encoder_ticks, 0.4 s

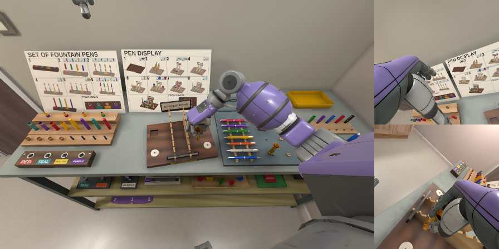R joints 38 43 -24 100 81 -85 -58, 409 -191 128, 0 -1 -100, 8 100 -1, 8, tips 15 33 124, 24 55 126, 6 58 125, -10 42 56. L joints 109 11 -53 71 50 -105 45, 574 32 505, 0 0 -100, -100 0 0, 96, tips 15 12 123, 21 -106 124, 4 -106 125, -13 -107 122. Torso joints 518. Base. Head -21 50. Camera 100 -28 590, 60 -23 -77, -36 -93 0
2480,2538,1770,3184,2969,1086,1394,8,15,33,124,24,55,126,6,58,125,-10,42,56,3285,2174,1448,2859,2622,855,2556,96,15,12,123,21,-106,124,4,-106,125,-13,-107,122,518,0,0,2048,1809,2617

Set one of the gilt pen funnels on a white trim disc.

2577,2367,1645,3137,2846,1101,1490,0,17,45,121,22,49,124,6,53,123,-10,42,56,3284,2175,1449,2859,2622,855,2556,96,15,12,123,21,-106,124,4,-106,125,-13,-107,122,518,0,0,2048,1810,2616
